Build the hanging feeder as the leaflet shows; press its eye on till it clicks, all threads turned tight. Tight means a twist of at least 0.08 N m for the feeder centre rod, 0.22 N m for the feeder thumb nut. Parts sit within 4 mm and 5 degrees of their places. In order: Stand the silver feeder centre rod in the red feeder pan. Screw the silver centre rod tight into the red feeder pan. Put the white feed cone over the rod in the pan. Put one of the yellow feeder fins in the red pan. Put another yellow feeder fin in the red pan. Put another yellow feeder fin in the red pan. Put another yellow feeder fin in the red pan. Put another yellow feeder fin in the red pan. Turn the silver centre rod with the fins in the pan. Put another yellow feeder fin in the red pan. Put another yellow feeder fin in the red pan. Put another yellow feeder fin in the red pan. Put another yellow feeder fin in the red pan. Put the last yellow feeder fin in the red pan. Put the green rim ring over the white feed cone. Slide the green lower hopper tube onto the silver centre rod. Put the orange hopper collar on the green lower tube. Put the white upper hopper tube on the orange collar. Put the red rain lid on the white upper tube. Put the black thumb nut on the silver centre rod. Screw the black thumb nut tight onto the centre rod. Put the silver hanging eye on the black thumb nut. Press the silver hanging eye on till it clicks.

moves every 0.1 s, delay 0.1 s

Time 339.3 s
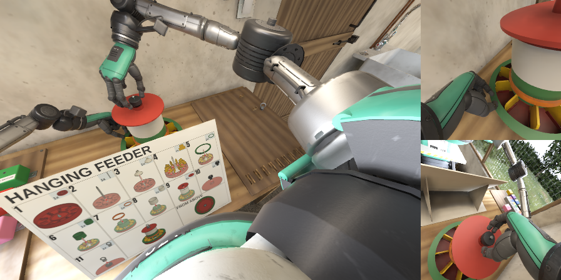C554 R449569341500600499471499404042t515518625i524575626m506575625r490540566l479539560e524531330 L418619344540591493488498401005t515467624i516439625m506456574r490460566l479461560e399554242 E469550

R501500500501488499500 Lt500501500
R501500501501496499500
hold
hold
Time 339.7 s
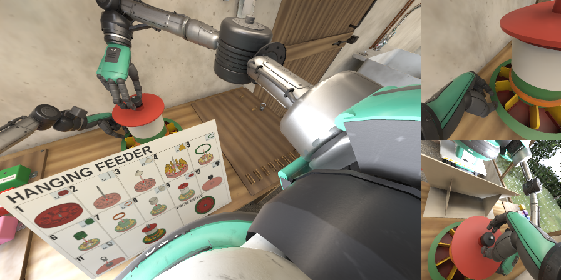C554 R449569341501600500488500401042t515518625i524575626m506575625r490540566l479539560e519531328 L418619344540591493488498401005t515468624i516439625m506456574r490460566l479461560e399554242 E469550

R500500500500501500500t500505500i500495500m500496500
R500500500500502500500t500506500i500493500m500495500
Rm500495500
R500499500500502500500t500505500i500493500m500495500
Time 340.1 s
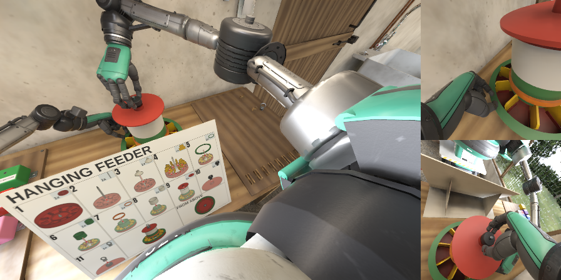C554 R449569341501600500486500401032t515522625i524569626m506570625r490540566l479539560e520531328 L418619344540591493488498401005t515468624i516439625m506456574r490460566l479461560e399554242 E469550

Rt500499500i500493500m500495500 Li499499500
R500500500500503500500i500498500m500495500
R500500500500511500500t500508498i499496498m500498499
R500500501500521500500t501518496i499493498m500496498r500500497l500500498
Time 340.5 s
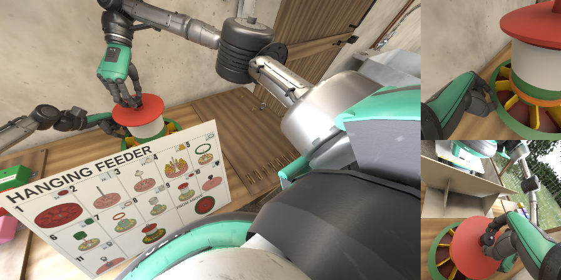C554 R449569341501600500478500403030t515521625i524566626m506567626r490540566l479539560e523532330 L418619344540591493488498401006t515468624i515438625m506456574r490460566l479461560e399554242 E469550

R500500501500532500500t502525493i498489496m500492496e540501512
R500500501500542501500i498488496m500491496r500500497l501500497
R500500500500548501500t503523494i498487496m499490496r500500497l501501497e554497510
R500500500500551501500r500500497
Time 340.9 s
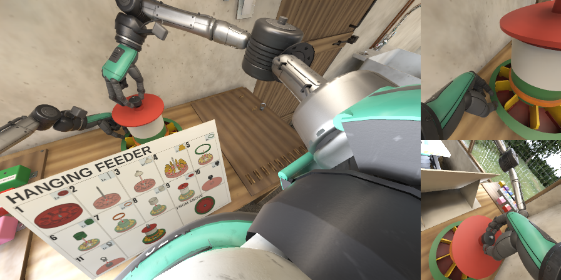C554 R449570341501600500427501432027t514524624i524566625m506567625r490540562l479539557e541531335 L418619344540591493488498401006t515468624i515439625m506456574r490460566l479461560e399554242 E469550

R500500500500551501500r500500497l500500498
R499500500500550501500t504522494r500500497l500500498e532483499
R499500501500548501500 Lt500499500
R499500501500546501500r500501497l500501498
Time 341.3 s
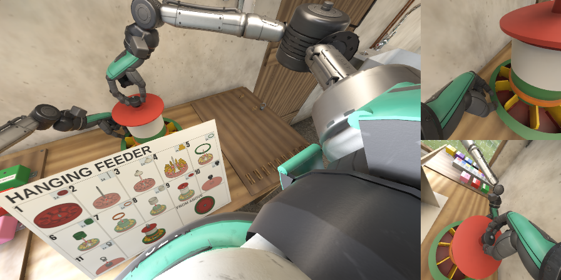C554 R449570342500600501400500500027t515525624i524566625m506567625r490540559l479540554e556524335 L418618344540591493488498401006t515468624i515438625m506456574r490460566l479461560e399554242 E469550

R499500500500546501500e501477496
R500500500500547500500
R500500501500548500500r499501499l500501498 Li500500501
R500500501500550500500 Lt499501500
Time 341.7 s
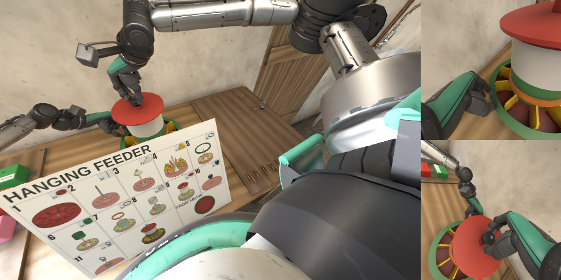C554 R449569342500600501424499565027t515525624i524567625m506567625r490541557l478541552e553515333 L418618343540591493488498401005t515467624i515439625m506456574r490460566l479461560e398554242 E469550

R500500501500552500500e463486495
R500500502500553500500r500501499
R500500501500551500500e454492490 Li499499500
R501500501500549500500
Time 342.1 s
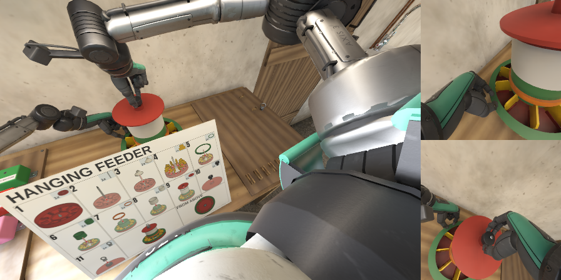C554 R449570342499600501490499600027t515524624i524566625m506567625r490542556l478542551e536512331 L418618344540591493488498401006t515468624i515439626m506456574r490460566l479461560e399554242 E469550

R501500501500543499500
R501500500500533499500
R501500500500522499500
Li499499499
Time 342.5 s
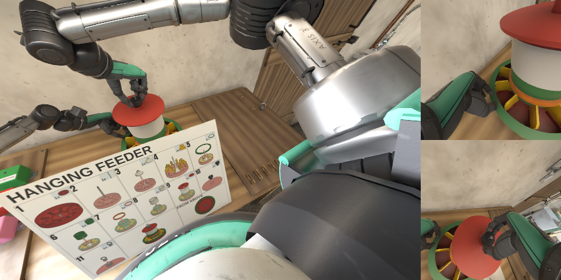C554 R449570342500600501540499592027t515524624i524566625m506567625r490543556l478542551e523514327 L418618344540591493488498401006t515468624i515439626m506456574r490460566l479461560e399554242 E469550

R501500501501502500500 Lt500499500
hold
R501500500500500500500
Rt502513497i499493498m500495498 Li500500501
R501500501500498500500t500501500i500499500m500499500
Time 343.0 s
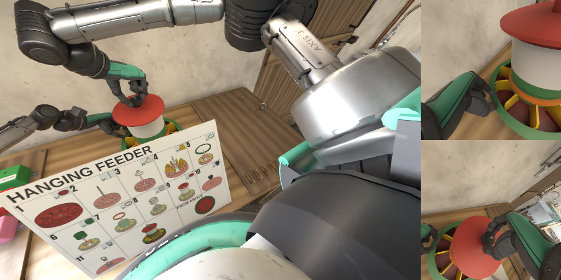C554 R449570342500600502543498590027t515524624i524566625m506567625r490543556l478542551e522514327 L418619344540591493488498401005t515467624i515439625m506456574r490460566l479461560e399554242 E469550

Rt500499500i500501500m500501500
R500500500500498500500t500499500i500502500m500502500
R500500500500494500500t500499500i500502500m500503500e503495500 Li500499500
R500500500500486500500t500498500i500503500m500503500
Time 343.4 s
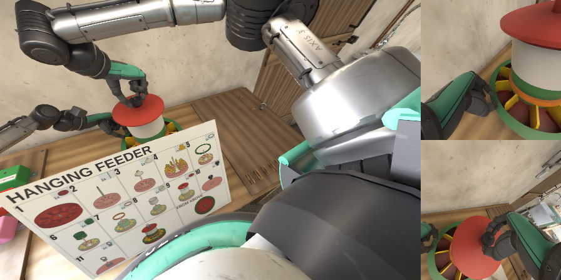C554 R449570342500600502538498593032t516521625i525569626m506569625r490543556l478542551e523513327 L418619344540591493488498401005t515467624i516440626m506456574r490460566l479461560e399554242 E469550

R500500500500476500500t500495500i500507500m500506500r500498502l500499501 Lt500501500
R500500500500465500500i499506500r500498506l501498505
R500500500500457500500t500498500r500500505l500499504e538498510
R500500500500453500500r500500503l501498504 Li499498500
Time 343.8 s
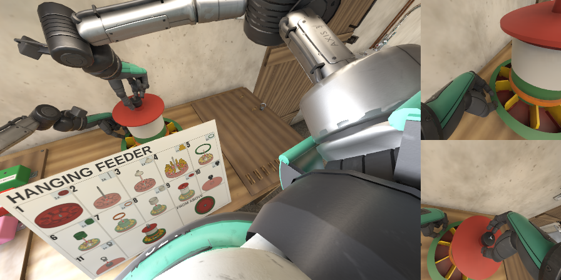C554 R449570342500600502490498599042t515517625i524575626m506575625r490541560l478540554e535512330 L418619344540591493488498401005t515468624i516439625m506456574r490460566l479461560e399554242 E469550

R500499500500451500500t500501500m501501500r500500502l500499504
R499499499499450500500r500500502l501499504
R499500499499450500500r500500502l500501503e535511504
R500500500500451501500r500500502l500500502
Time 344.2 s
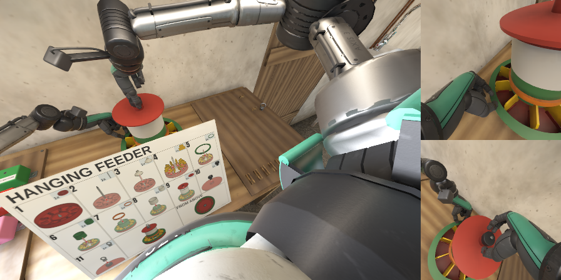C554 R449570342501600501425500566042t516518625i524575626m507576625r490541563l479539559e552516334 L418619344540591493488498401005t515468624i515439625m506456574r490460566l479461560e399554242 E469550

R500499500500453501500r500500502
R500500500499454500500r500500502
R499500501499454500500
R499499501499452501500r500499501e488530504
